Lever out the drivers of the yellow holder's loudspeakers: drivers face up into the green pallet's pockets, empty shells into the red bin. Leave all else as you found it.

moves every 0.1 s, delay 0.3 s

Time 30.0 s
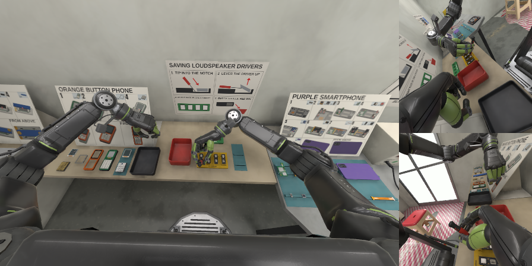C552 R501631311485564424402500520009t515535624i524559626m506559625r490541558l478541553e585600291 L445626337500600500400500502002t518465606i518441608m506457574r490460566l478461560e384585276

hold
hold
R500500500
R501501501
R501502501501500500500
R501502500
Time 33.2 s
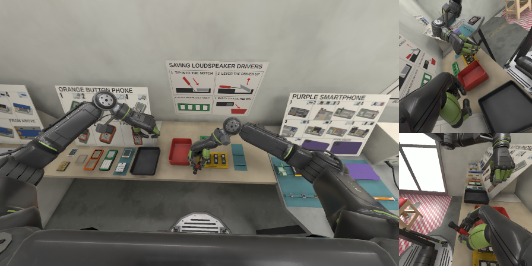C552 R497635307483582445404500529009t515534625i524558625m507558625r490541558l478541553e592599288 L445626337500600500400500502002t518465606i518441608m506457574r490460566l478461560e384585276

R493491510497532502500
R494492512497533503500
R496493513498533504500
R498494513499533504500
R500495513499533503500
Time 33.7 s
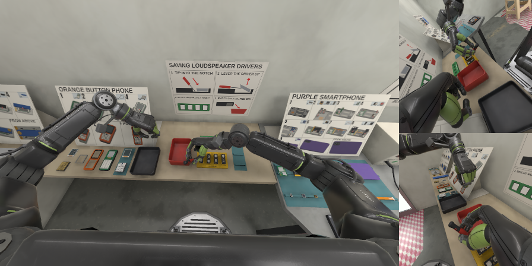C551 R492631314453579460435501576009t515534625i524558625m507558625r490541558l478541553e598601282 L445626337500600500400500502002t518465606i518441608m506457574r490460566l478461560e384585276

R503496514499533503500
R505497515500533504500
R506498514500534504500
R508498513500534503500
R510498512501533503500e465522484
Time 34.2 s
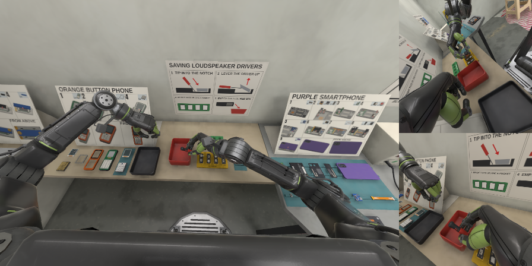C551 R490628323433574494492500600009t515534625i524558625m507558625r490541558l478541553e593613272 L445626337500600500400500502002t518465606i518441608m506457574r490460566l478461560e384585276

R512499511501533503500e464518486
R513501509501533503500e461516486
R513502508501533502500e459513488
R514503506502533502500e460510490
R515504504502533502500t501507498i500497499m499498499e461506493
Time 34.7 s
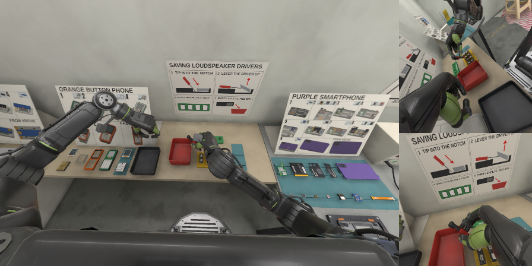C551 R496626332438569537552500586009t515534625i524558625m507558625r490541558l478541553e576627262 L445626337500600500400500502002t518465606i518441608m506457574r490460566l478461560e384585277

R515505502502533501500e462503495
R514504502502531501500e465500500
R512504501502527501500e475496510
R511503500502522500500e486493517
R507500499501513500500e494495513
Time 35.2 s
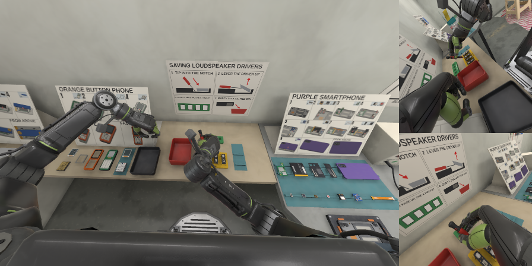C551 R505628337469564570592500540009t515534625i524558626m506558625r490541558l478541553e556631256 L445626337500600500400500502002t518465606i518441608m506457574r490460566l478461560e385585277

hold
hold
hold
R502502498
R502504498
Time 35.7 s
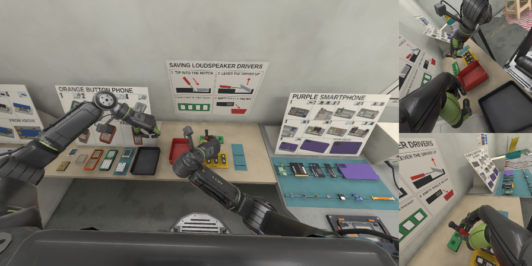C551 R509629337488563577599501514009t515534625i524558626m506558625r490541558l478541553e549629261 L446626337500600500400500502002t518465606i518441608m506457574r490460566l478461560e385585277

R502505499498500500500e502499502
R502505499497500499500e503498506
Re502499505
hold
hold
